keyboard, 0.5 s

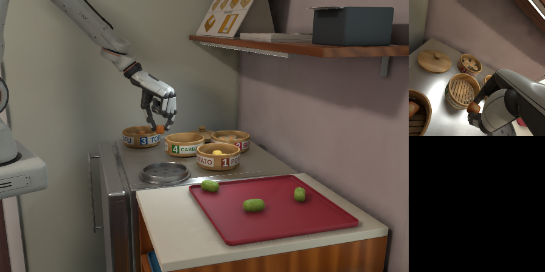R -150 330 1376, 0 100 0, 100 0 -2, 10, tips 21 45 177, 22 89 178, 9 63 91, -14 59 82, -31 59 74. Base. Camera 440, 0 26 97, 100 0 0

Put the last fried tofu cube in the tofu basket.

> a70 f6 w91 q2 x10
